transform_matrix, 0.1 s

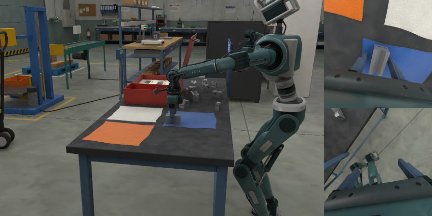R 240 -333 180, -1 0 -100, -33 -94 0, 110. L 422 593 27, 1 0 -100, 26 -97 1, 60. Base. Camera -131 1938 503, 40 -87 -28, -91 -42 1
right matrix: 0.943 -0.333 -0.010 0.240 -0.333 -0.943 0.003 -0.333 -0.010 0.000 -1.000 0.180; gripper: 0.110
left matrix: 0.967 0.255 0.008 0.422 0.255 -0.967 -0.003 0.593 0.007 0.005 -1.000 0.027; gripper: 0.060
base: 0.000 0.000 0.000

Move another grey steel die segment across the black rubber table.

left matrix: 0.967 0.255 0.008 0.422 0.255 -0.967 -0.003 0.593 0.007 0.005 -1.000 0.050
